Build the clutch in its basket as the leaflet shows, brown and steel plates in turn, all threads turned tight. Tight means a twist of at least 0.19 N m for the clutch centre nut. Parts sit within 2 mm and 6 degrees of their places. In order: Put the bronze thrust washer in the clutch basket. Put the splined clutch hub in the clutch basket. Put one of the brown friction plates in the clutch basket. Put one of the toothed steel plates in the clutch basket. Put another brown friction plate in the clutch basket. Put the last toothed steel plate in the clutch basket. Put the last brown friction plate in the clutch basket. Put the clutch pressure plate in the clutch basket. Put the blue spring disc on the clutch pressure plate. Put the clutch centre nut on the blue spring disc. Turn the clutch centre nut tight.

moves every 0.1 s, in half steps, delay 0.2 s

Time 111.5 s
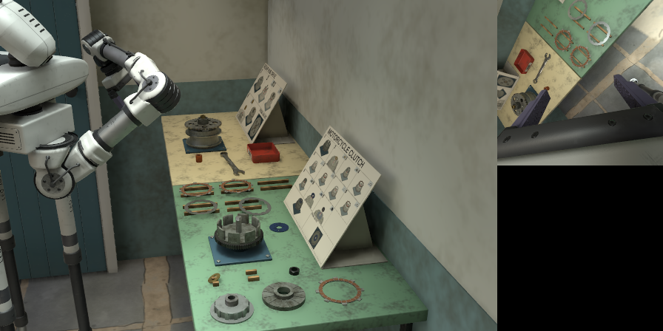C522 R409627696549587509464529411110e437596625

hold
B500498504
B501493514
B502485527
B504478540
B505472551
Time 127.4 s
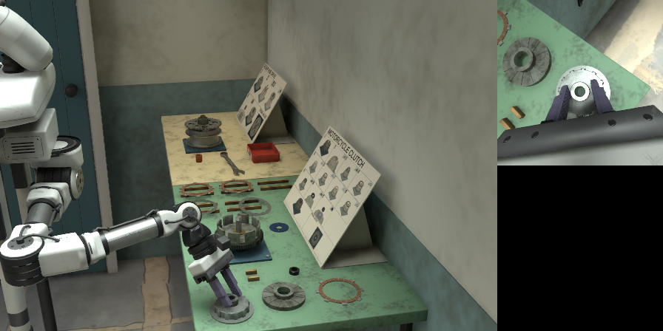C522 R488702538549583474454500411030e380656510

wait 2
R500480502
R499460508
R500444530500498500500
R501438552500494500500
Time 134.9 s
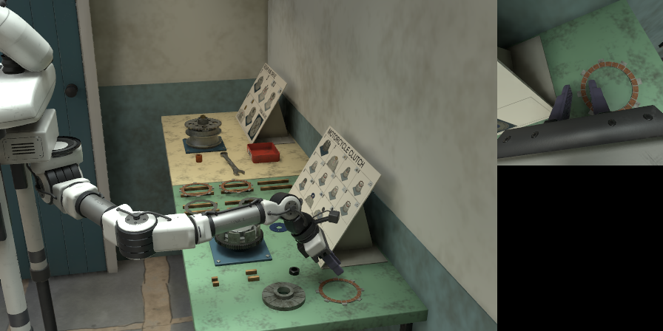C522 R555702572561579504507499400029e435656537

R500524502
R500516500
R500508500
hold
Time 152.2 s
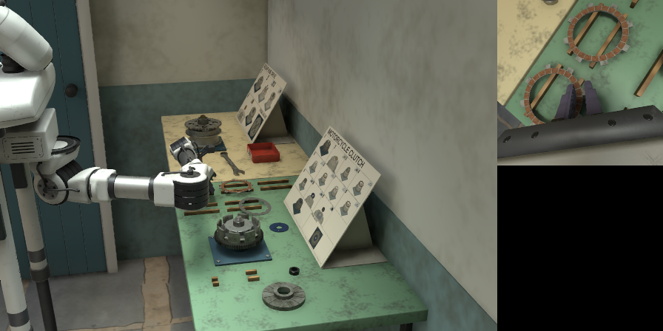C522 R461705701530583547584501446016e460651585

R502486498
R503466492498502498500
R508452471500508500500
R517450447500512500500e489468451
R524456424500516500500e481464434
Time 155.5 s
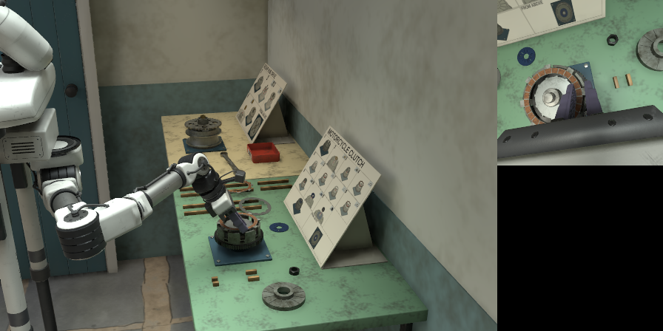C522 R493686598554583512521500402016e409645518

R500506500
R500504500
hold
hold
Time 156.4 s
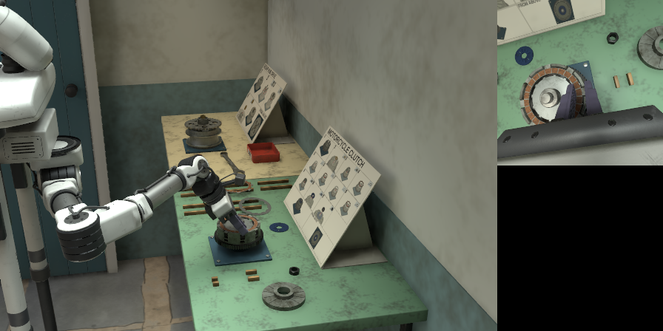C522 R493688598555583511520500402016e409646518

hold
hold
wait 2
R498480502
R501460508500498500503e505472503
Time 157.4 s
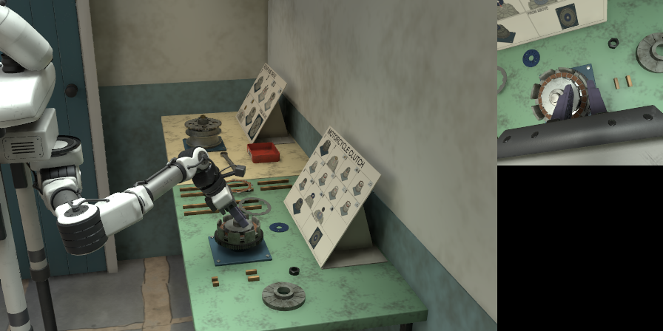C522 R494681601554583513522501402024e411642519

R523508602504484501500e573500548
R523514606504482499500e572500554
R523516606506484499500
R523518604506484501500
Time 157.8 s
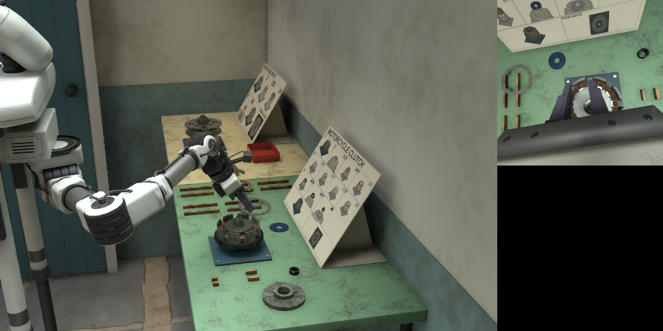C522 R498679619552583521532504405027e424641528

R523520604506484501500
R523522604506484499500
R523530602504482499500e552520565
R522536598504482501500e545520564
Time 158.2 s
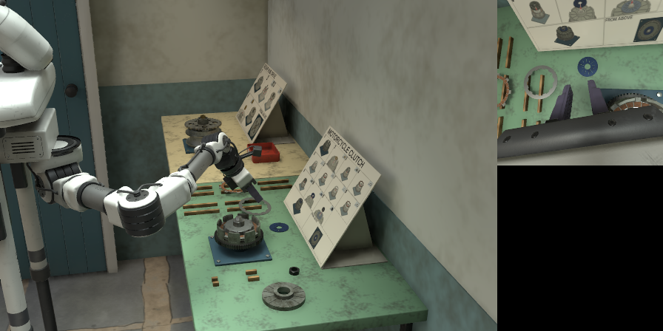C522 R503683642548582531544508410027e439644541

R518544582504486501500e536528555
R513550563504488499500e524532541
R507548535504492499500
R504540514
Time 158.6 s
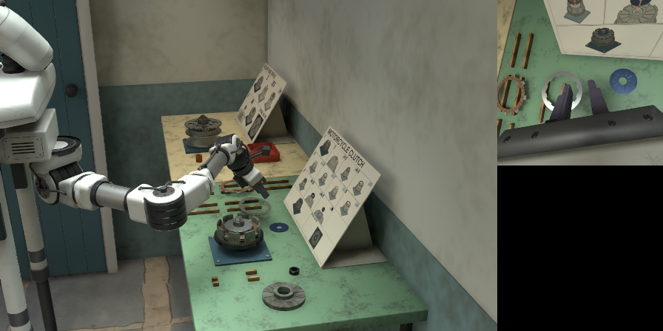C522 R507691663543582539554511417027e450649556

R502520502
R500506500
hold
hold
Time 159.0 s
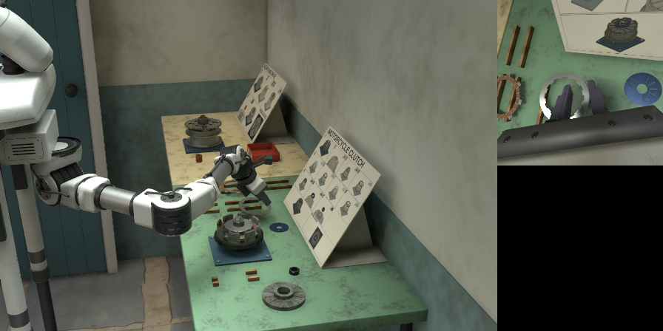C522 R509699668542581541557512419027e451654559

R495502497500506500500
R489504495498514502500
R489506495498524502500
R491506495496530503500
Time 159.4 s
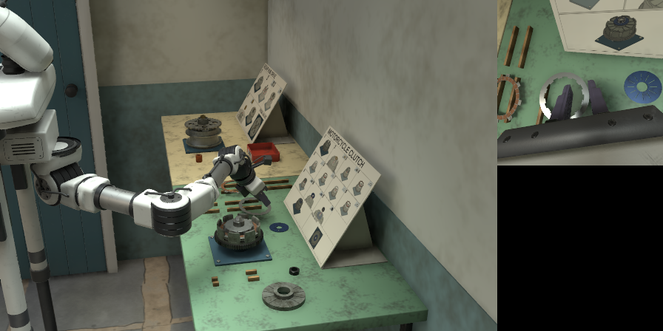C522 R508699667543581540554512417027e451654559

R493506493497534505500
R493504493497536505500
R493504493496536503500
R491504495496532503500
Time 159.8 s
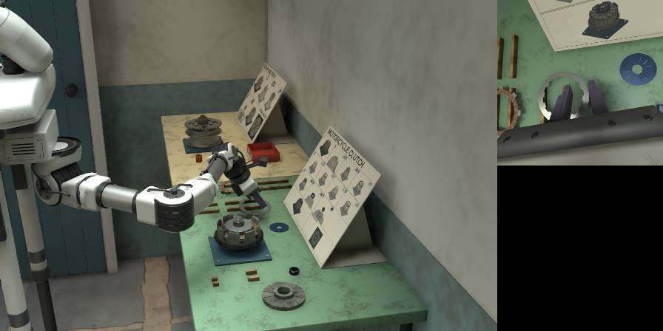C522 R506701666548583528533512406027e453653562

R491504495498524502500
R491502495500516502500
R493502497
hold
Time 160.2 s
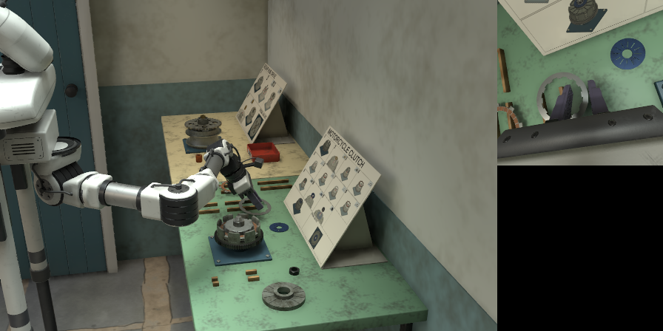C522 R504701664552584516513510401027e455652567

hold
hold
R498516502
R498530502498502500500
R500530500
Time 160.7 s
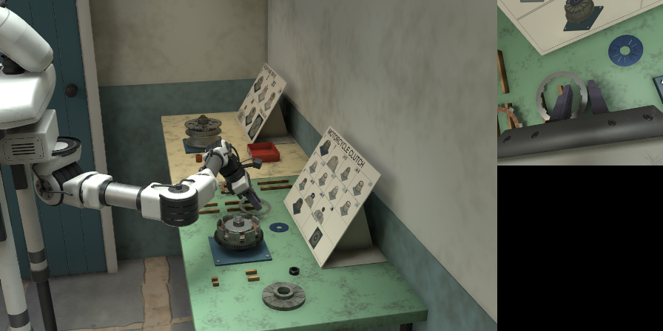C522 R504702664552584515511511401027e455652567

R500524500
R500514500
R500508500
hold
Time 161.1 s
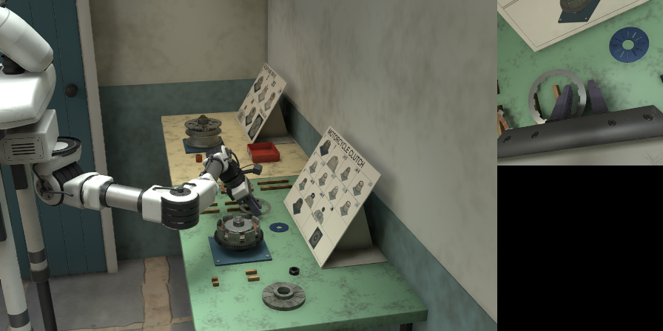C522 R503707665552585514510510401027e455655568

hold
R498502500500500502473
hold
hold
hold
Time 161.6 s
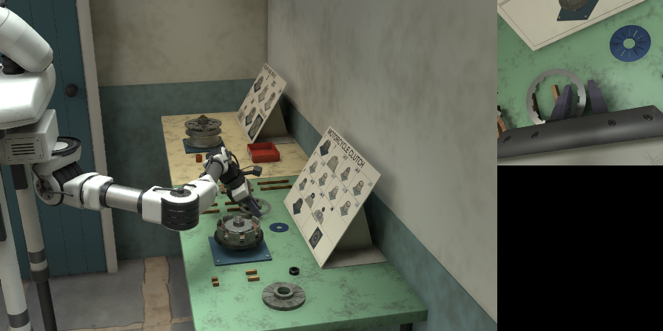C522 R503708665551585514510510401027e455655568

R500502500500500500500
hold
hold
hold
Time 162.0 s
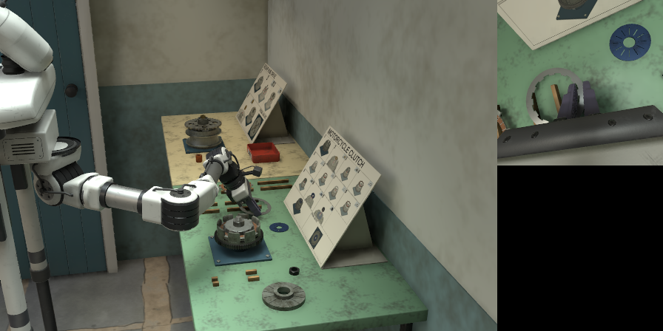C522 R503708665551585514510510401011e455655568

R500480498
R499456492e499468490
R494438471500498498500
R490434447497496496500
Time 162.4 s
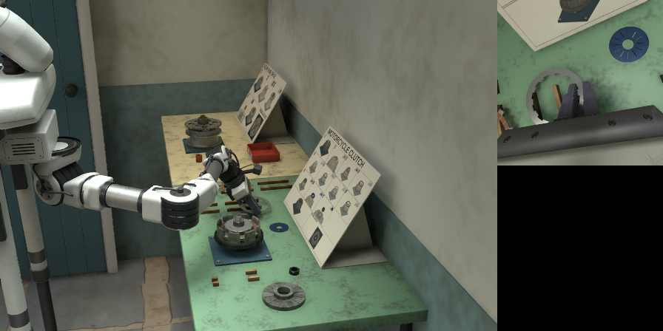C522 R503705664551585514510510401011e455655568

R487436425495496495500
R485440411495498495500
R485446405495498495500
R484450401495496497500
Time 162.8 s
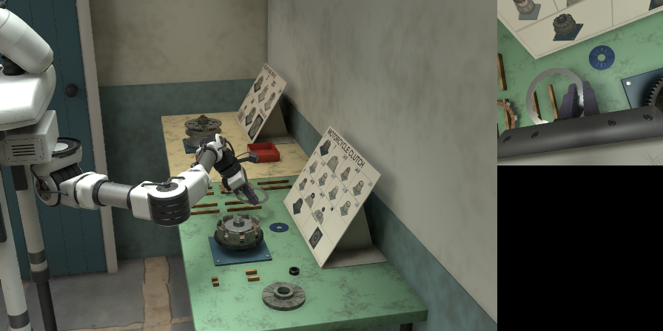C522 R501691651554583513513507401011e451647558

R486454399495496497500e432476417
R485458397495498495500
R483464397495498495500
R483472397497498494500
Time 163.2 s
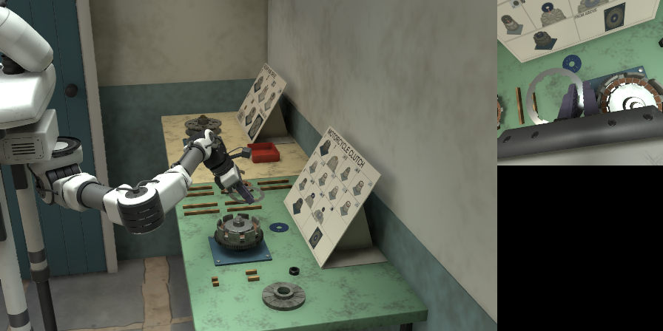C522 R498680630557582512516504401011e437641540

R485484405497498494500
R488502417495498497500e424514448
R491524437495498497500e440518464
R493542452498498498500e452526473
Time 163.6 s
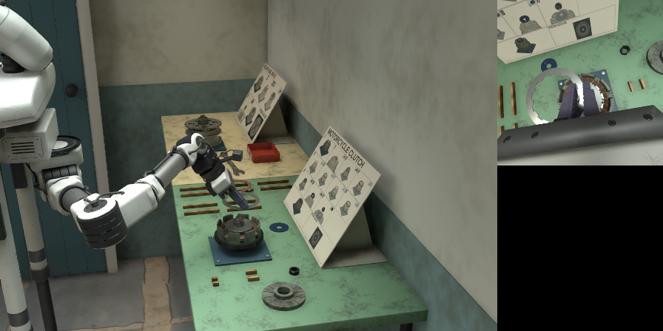C522 R494675608560579511517501402011e419642524

R496546472500498498500
R498540488
R500524498
hold
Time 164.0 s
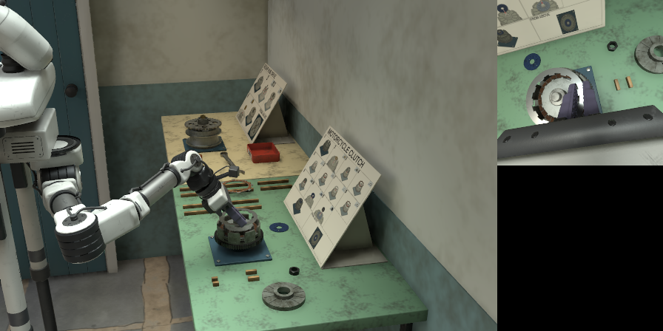C522 R493684600561578511519499402011e409647518

hold
hold
R500500500496500501500
R500502500
R500506500496502501500
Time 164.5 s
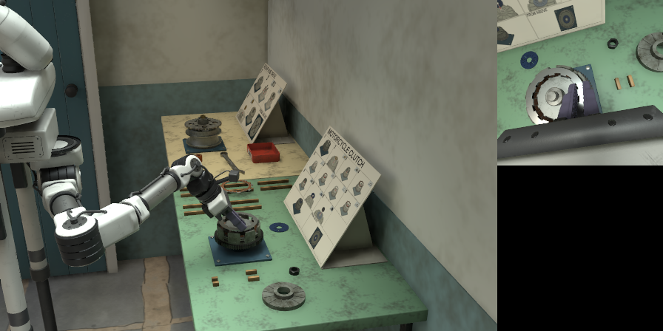C522 R493686600561578511519499402011e408649518

R500508500
R500508502500500500500
R500506502
R500504500
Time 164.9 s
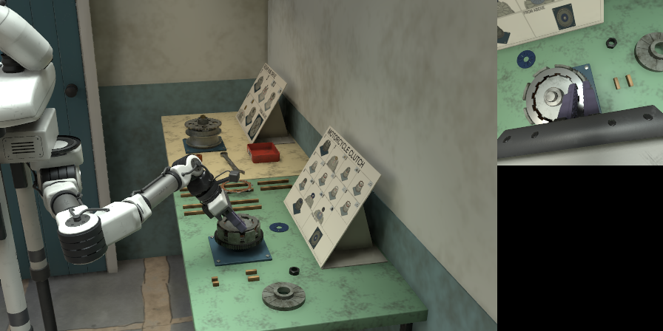C522 R493687600561579508518496402011e409648518

hold
hold
hold
R500500500500500500510
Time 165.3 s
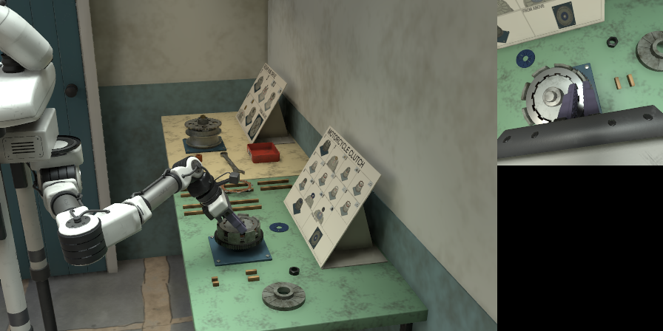C522 R493688600561579509518496402011e409649518

R500500500500500500508
hold
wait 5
R500480502
R499460508500498500511
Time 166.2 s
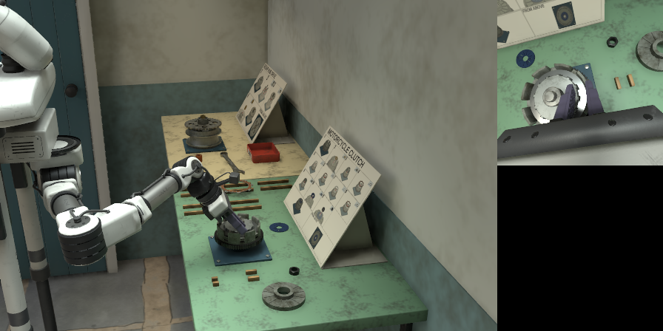C522 R493688600561579509518496402019e409649518

R500452526500492500500
R502456544500488500500
R504464568500484502500
R503474591500482502500
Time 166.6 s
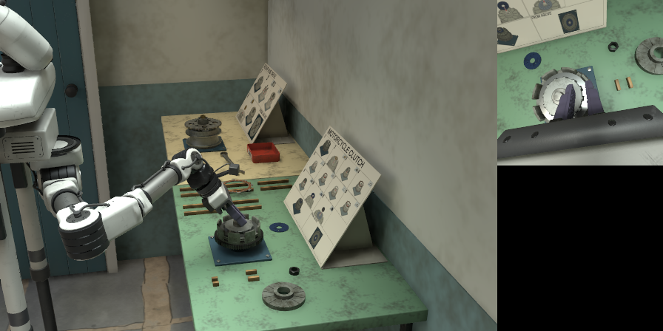C522 R493681602561579510521496402019e411645519

R503486605502480502500e570482549
R503494609502478500500e571486557
R504502611500476500500e572492563
R504508613500478502500e570498565
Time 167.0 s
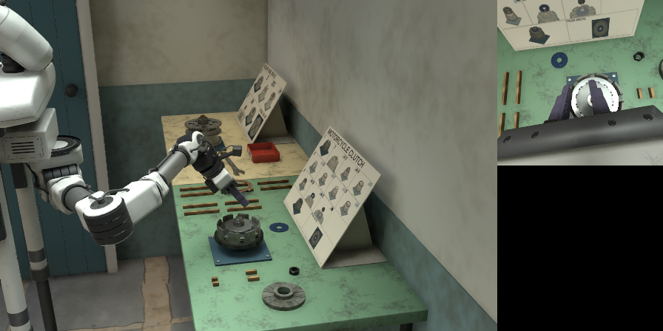C522 R494675621558580518534497406030e424641528

R504512613502478502500e564500568
R502514611502478502500e561508572
R501514609500478500500e557510575
R503518609500478500500e551508576
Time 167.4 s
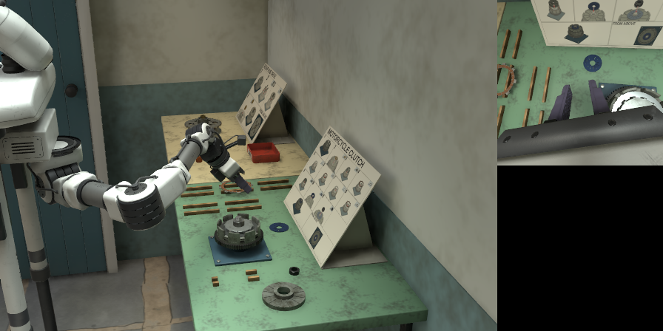C522 R494677645553580528549498413030e439639542

R503520609502478502500e545508576
R501520609502478502500
R501522609500478500500
R503526607500478500500
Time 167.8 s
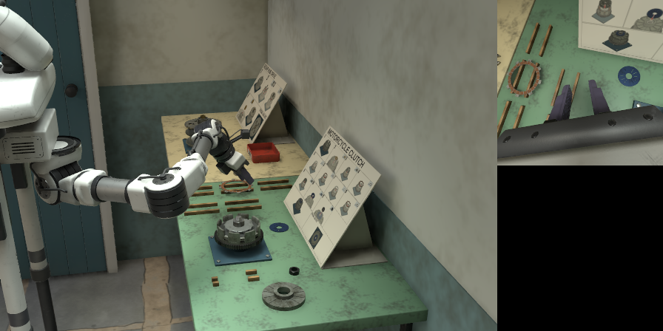C522 R495681669547581536563499422030e451641559

R503532605502478502500
R502536601502478502500
R502542587500480500500e516524570
R502548568500482500500e510524555
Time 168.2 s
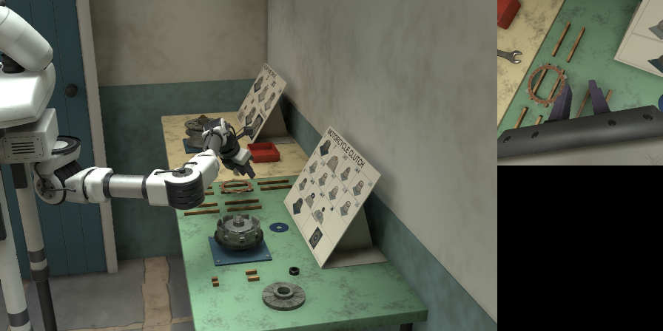C522 R495687692539581544575500434030e458646578

R500544542e504520532
R500540516502496500500
R503518504
hold
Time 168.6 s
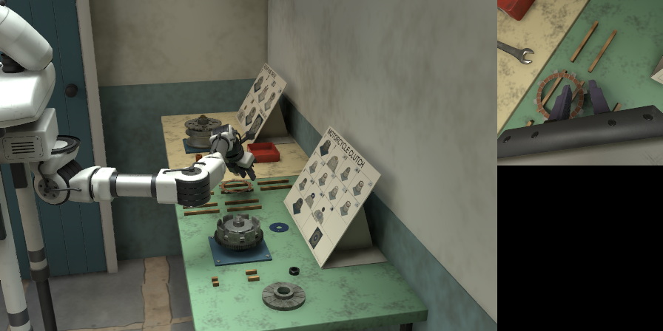C522 R495697708533582548583500444030e461651591

hold
hold
R502518498500498500500
R501532496
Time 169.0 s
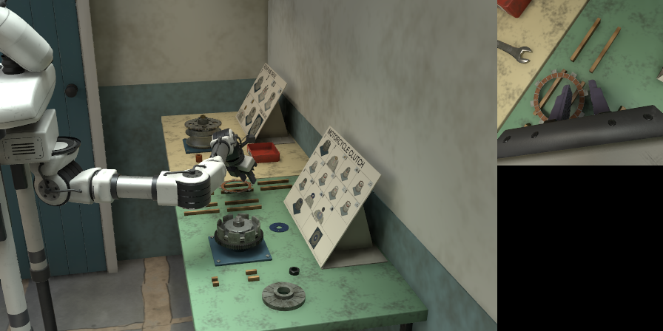C522 R495699708533581549583500444030e461652591

R502532498500498500500
R500522500
R500514500
R500508498
